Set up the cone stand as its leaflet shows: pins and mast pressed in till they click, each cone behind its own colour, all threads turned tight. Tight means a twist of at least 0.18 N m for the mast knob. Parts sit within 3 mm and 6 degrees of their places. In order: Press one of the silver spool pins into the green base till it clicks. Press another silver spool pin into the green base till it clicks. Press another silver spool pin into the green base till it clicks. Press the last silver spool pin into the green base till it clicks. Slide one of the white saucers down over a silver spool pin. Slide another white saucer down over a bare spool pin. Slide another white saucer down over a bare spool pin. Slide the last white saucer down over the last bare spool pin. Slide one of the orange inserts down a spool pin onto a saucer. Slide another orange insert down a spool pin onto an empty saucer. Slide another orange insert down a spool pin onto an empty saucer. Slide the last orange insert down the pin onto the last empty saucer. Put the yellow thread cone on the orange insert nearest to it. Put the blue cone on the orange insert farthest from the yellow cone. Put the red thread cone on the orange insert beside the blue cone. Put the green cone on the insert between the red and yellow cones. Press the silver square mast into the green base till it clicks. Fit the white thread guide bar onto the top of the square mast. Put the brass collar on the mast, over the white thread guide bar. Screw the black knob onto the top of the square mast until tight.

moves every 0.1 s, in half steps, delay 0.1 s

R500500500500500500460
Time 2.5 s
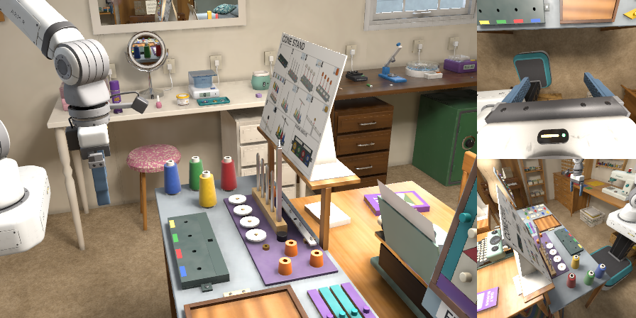C523 R435595439500600500529500404110e368494486

R509502514500500500460
R523506538500500500460
R538510561500500498460
R548514579502502498460
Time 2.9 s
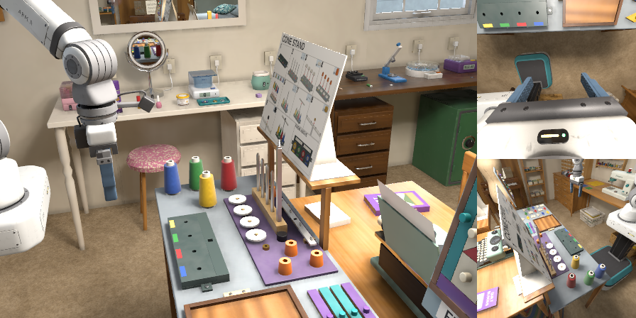C523 R439595444500600500529499404093e369494487

R555516590502502498460
R556516594502500498460
R556516594502500498460
R557516592502502498500
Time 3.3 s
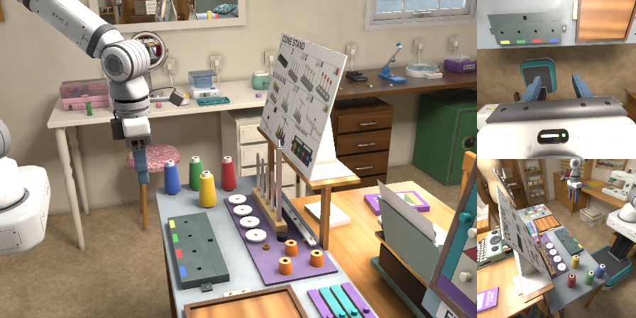C523 R451599463502600500528499404057e374495491

R557516592
R557516592
R555516592502500498500
R555518592
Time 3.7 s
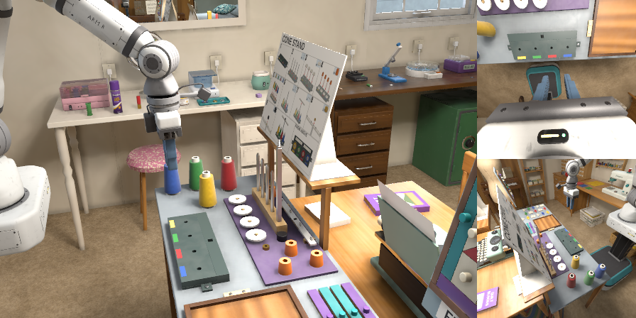C523 R463602483502600500527499404031e382497495

R557516592503502495500
R557516592
R555516592
R555516592502500498500
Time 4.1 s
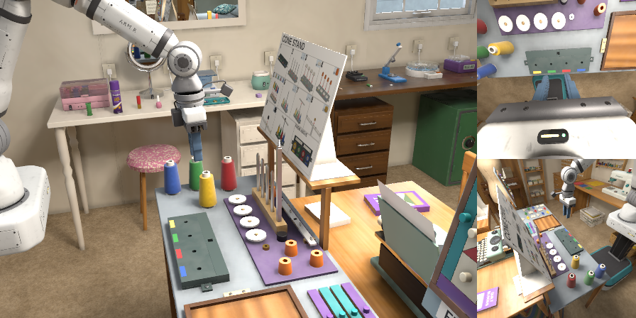C523 R476606502504600501526500404031e392501501

R557516592502502498500
R557516590502502498500
R555518592
R555518592502500498500
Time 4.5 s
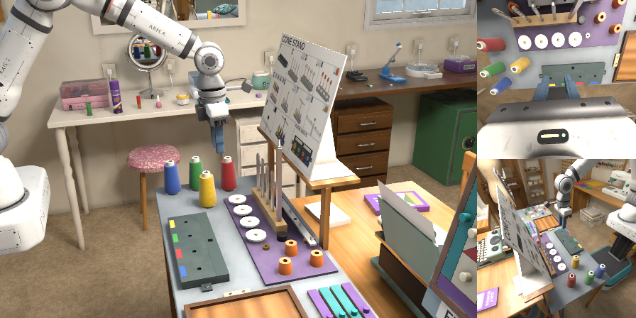C523 R488609522505600501525500403031e402508509

R555516590501502496500
R555516590
R555518590
R555522590502500498500
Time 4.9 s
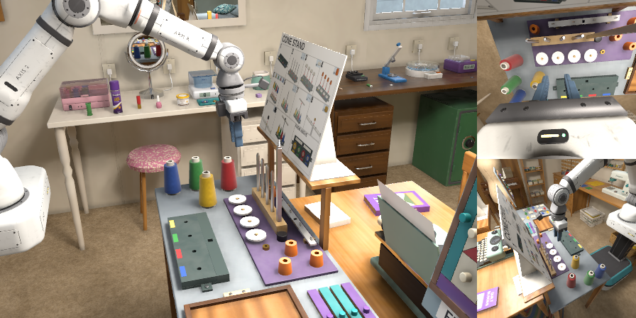C523 R501613542507600501524499403031e413517519

R551526583
R543532574502500498500
R532534552502502498500
R519534529
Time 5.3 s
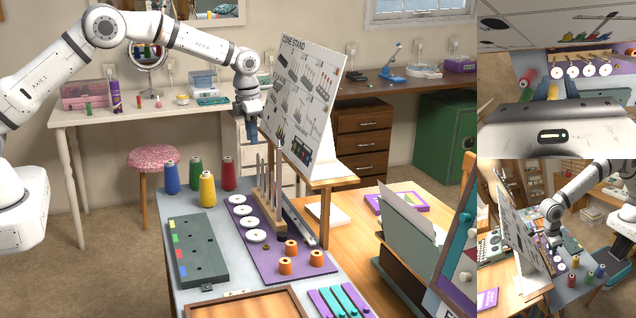C523 R511619559508600502524500403031e423531528

R509522512502500498500
R503510503
hold
hold
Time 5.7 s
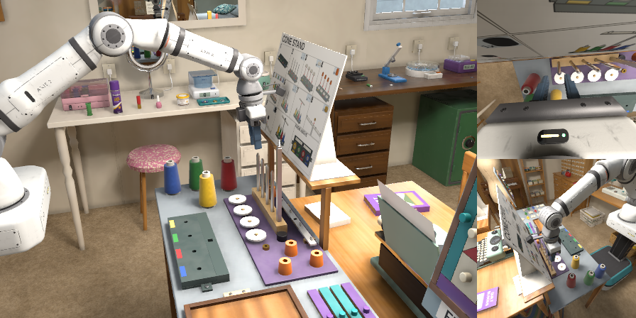C523 R513624562509600502524500403031e425536531

hold
hold
R505514497
R509532494
R509550494
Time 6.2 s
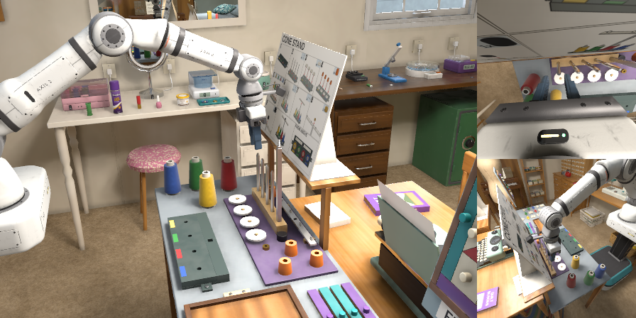C523 R513624561509600502524500403031e426537531

R503558497
R500552500
R500538500
R498520500
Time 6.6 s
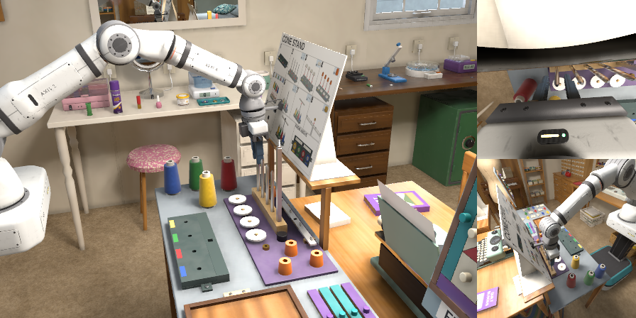C523 R515636561509600502524500403031e429542531

hold
hold
hold
R500500498500500500469
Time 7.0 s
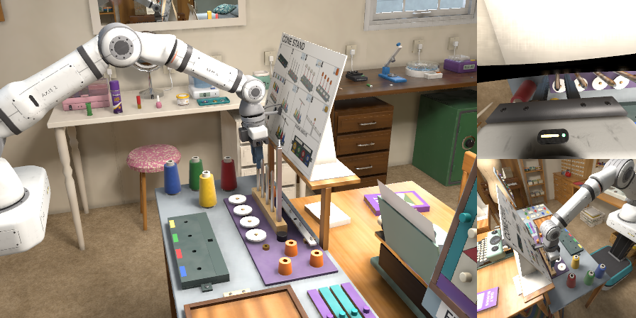C523 R514638561509600502524500403031e429543532

hold
hold
hold
hold
R500498500
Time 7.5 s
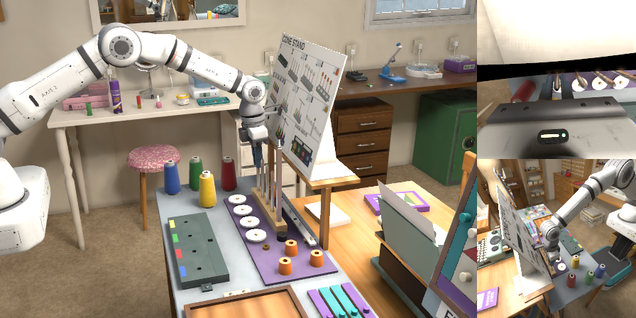C523 R514638561509600502524500403010e429543532

hold
hold
R500498500
R500486500
R500468500
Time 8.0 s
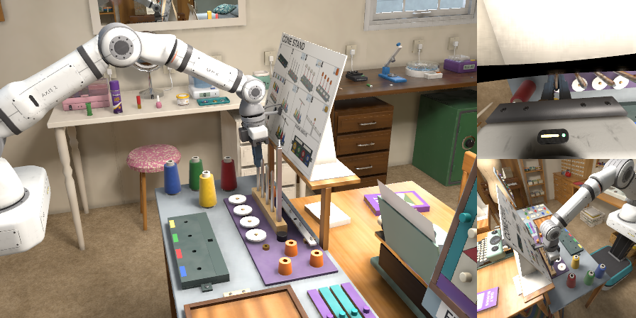C523 R515638561509600502524500403009e429543532

R500444500
R498430498
R488440492
R476458483
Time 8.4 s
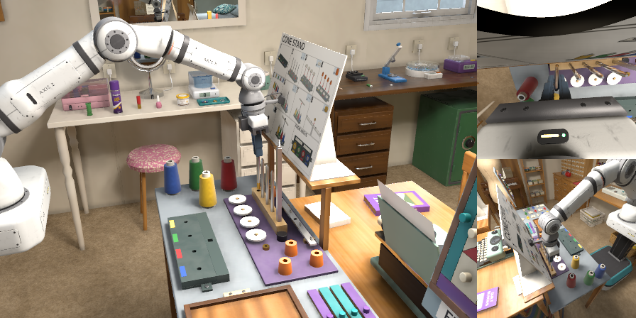C523 R514628560509600502524500403009e427538531

R456476467
R439486454
R426494445
R420500442
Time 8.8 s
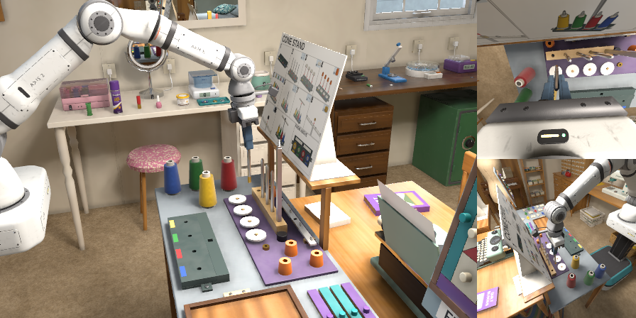C523 R505622554509600502524500403009e420527526

R418506443
R420508442
R421508442
R421510442
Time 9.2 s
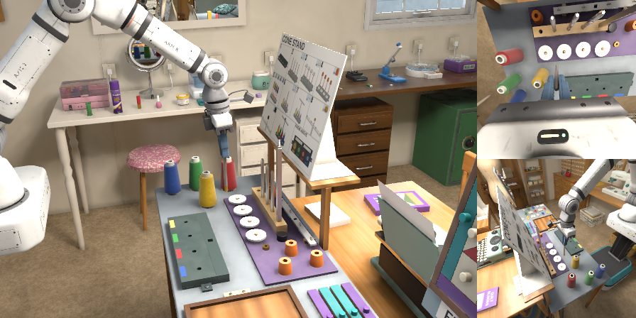C523 R488623542509600502524500403009e408514520

R420514442
R422516444
R432522452
R444526461
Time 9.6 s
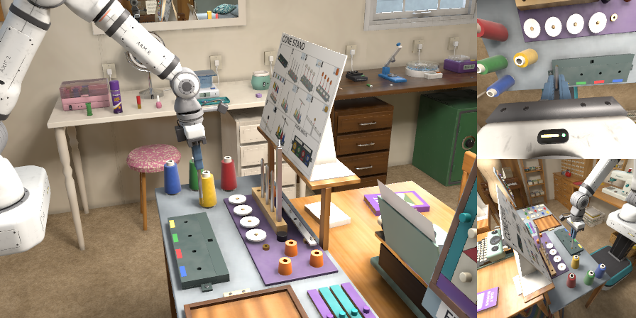C523 R470626529509600502524500403009e398506513

R465530473
R482526485
R493518495
hold
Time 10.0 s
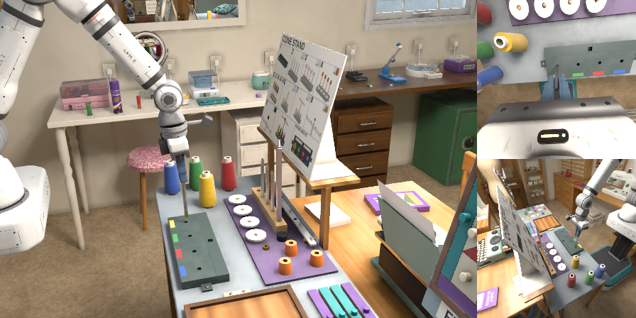C523 R462632523509600502524500403009e397504511

hold
hold
R500506500
R500512498
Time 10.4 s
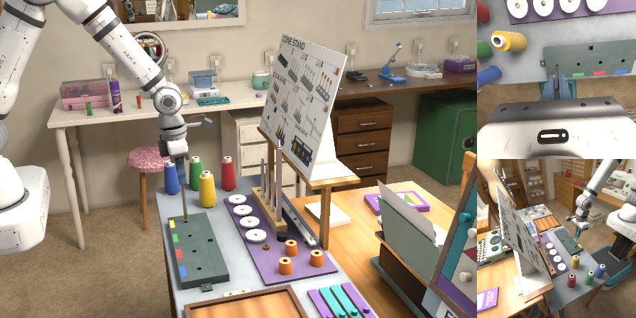C523 R462633523509600502524500403009e397505511

R498516498
R500514500
R500508500
hold
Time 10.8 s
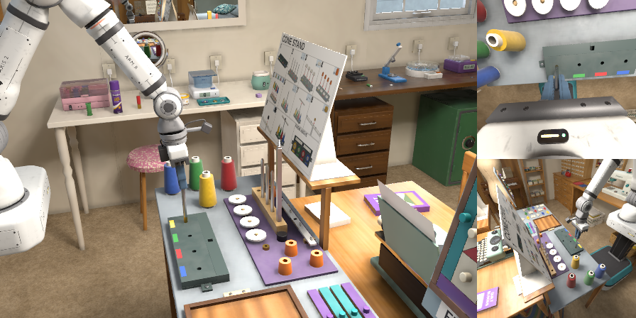C523 R462636523509600502524500403009e399506512

hold
R500508500
R500518500
R500524500
R500524500
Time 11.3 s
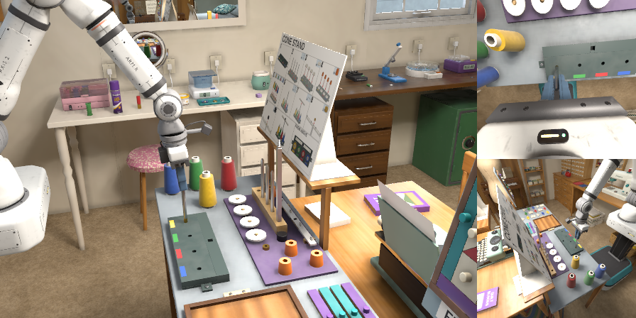C523 R461638523509600502524500403009e401507512

R500522500
hold
hold
R500506500
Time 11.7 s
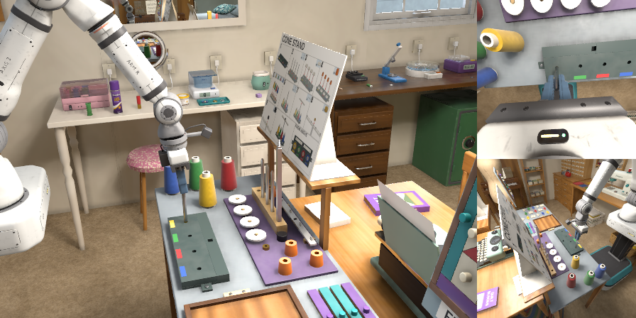C523 R462639523509600502524500403009e402507512

R500498500
hold
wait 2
R500496500
R500496500500500500521
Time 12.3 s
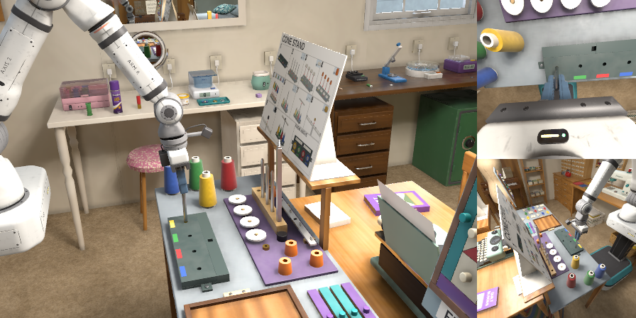C523 R462639523509600502524500403009e401507512

hold
hold
hold
hold
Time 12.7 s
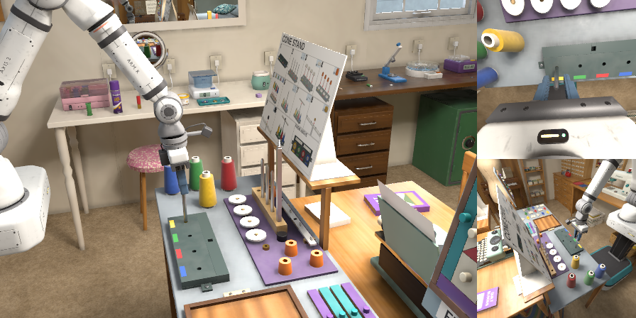C523 R462639523509600502524500403030e401507512

hold
R498492500
R500474500
R500456500
R500446498
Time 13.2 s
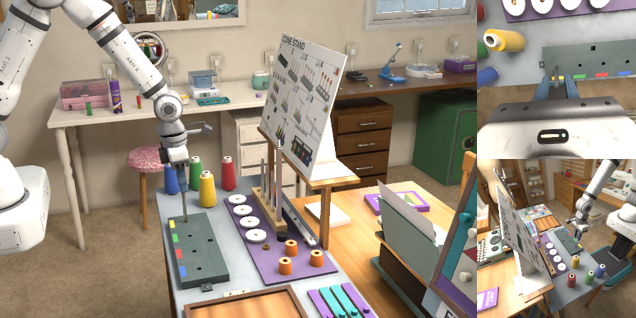C523 R462636523509600502524500403030e400506512

R507448503
R521454512
R546464523
R571474535
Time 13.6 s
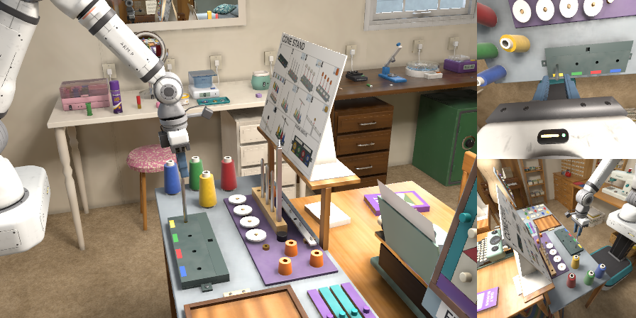C523 R464625524509600502524500403030e394503511

R590482544
R597490548
R597494548
R597496548
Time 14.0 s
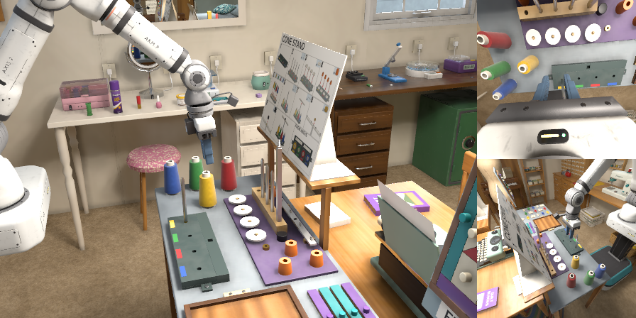C523 R482621533509600502524500403030e403509515

R599498548
R599500548
R592506545
R579514540
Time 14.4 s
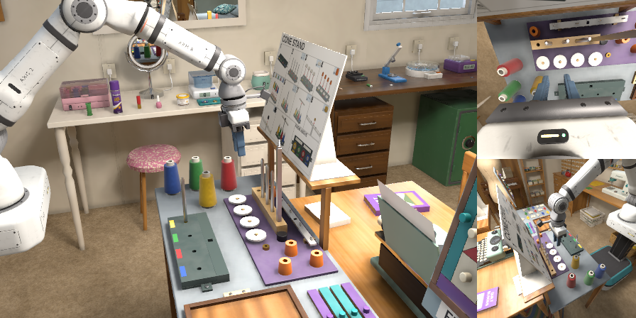C523 R503620543508600502524500403030e418523521

R560522530
R536528516
R516522507
R504510501
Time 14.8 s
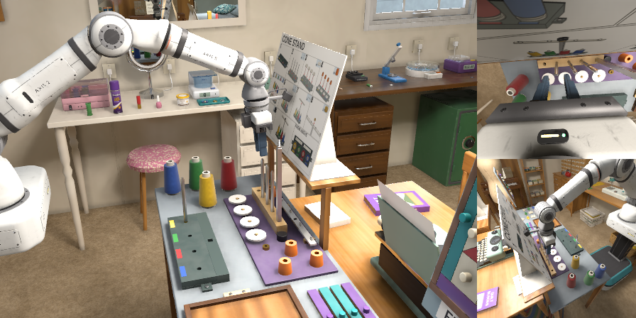C523 R517625549508600502524500403030e427536525

hold
hold
R500526500
R500554500
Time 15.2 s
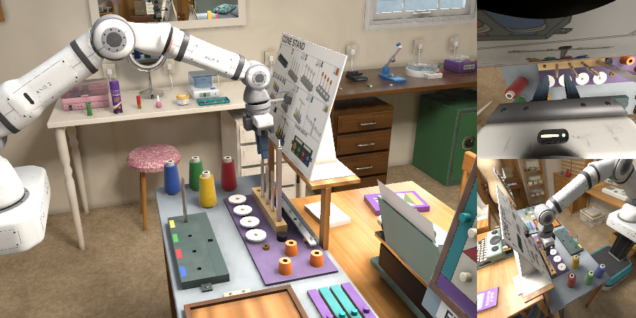C523 R517626549509600502524500403030e428537525

R498562500
R498548500
R498526500
R500508500
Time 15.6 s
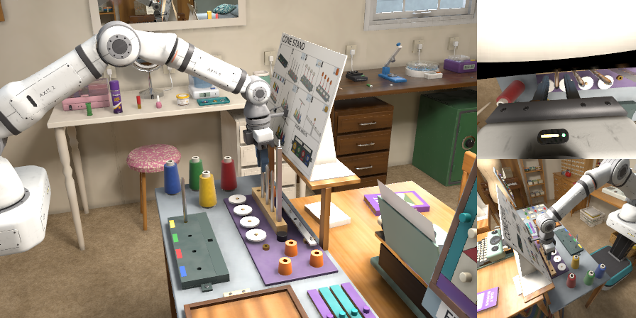C523 R517637550509600502524500403030e431542526

hold
hold
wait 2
R500500500500500500470
hold
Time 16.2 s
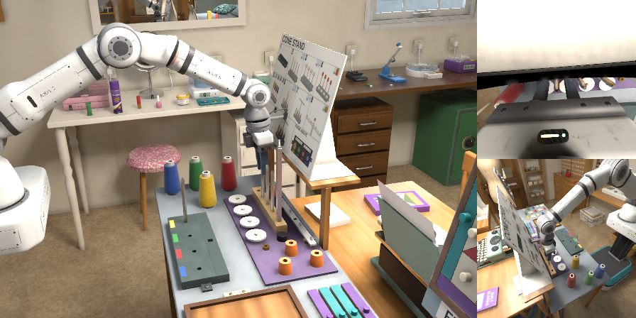C523 R517638550509600502524500403030e431542526

hold
hold
hold
hold
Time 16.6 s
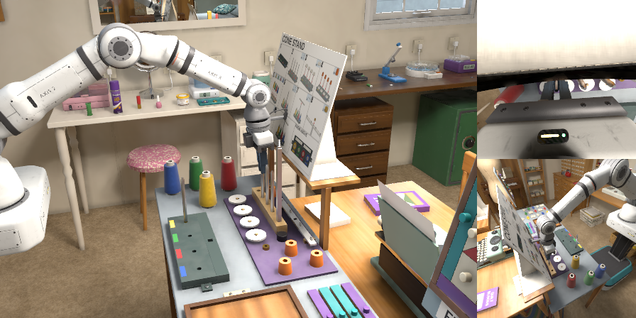C523 R517639550509600502524500403009e431542526

R500490500
R500478500
R500456500
R498434498
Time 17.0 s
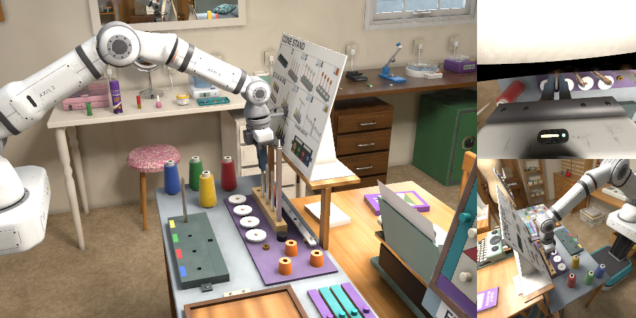C523 R518635550509600502524500403009e430541526

R492432493
R484450485
R467470471
R446482452
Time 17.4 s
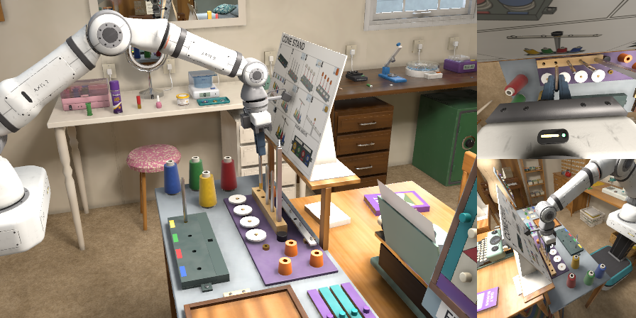C523 R515623547509600502524500403009e427535524

R431488439
R424498435
R424504433
R423508431
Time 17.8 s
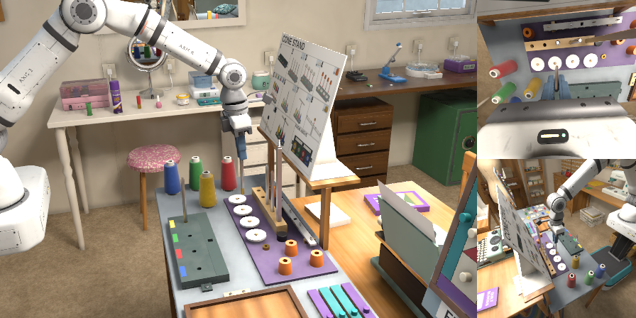C523 R500622535509600502524500403009e417521518

R423508431
R423508431
R423510431
R424514433
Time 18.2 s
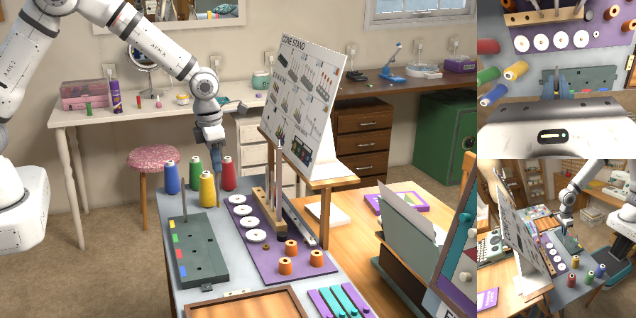C523 R483624520509600502524500403009e406510510

R429518438
R439524446
R454528459
R474530477
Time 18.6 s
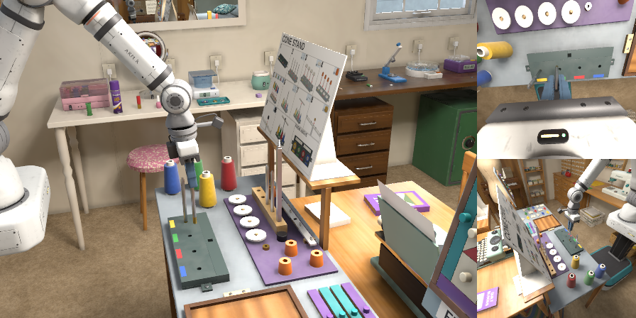C523 R467630506509600502524500403009e398505504

R488524490
hold
hold
hold
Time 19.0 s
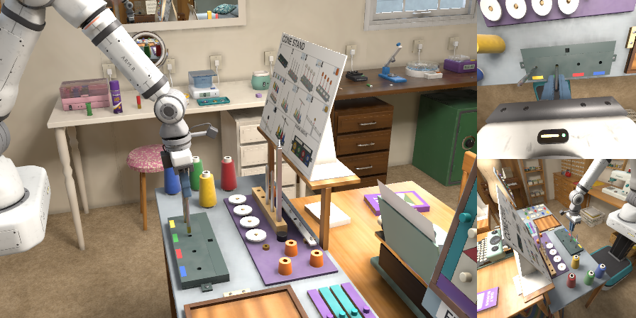C523 R466633505509600502524500403009e399505503

hold
R502508500
R502514500
R500516500
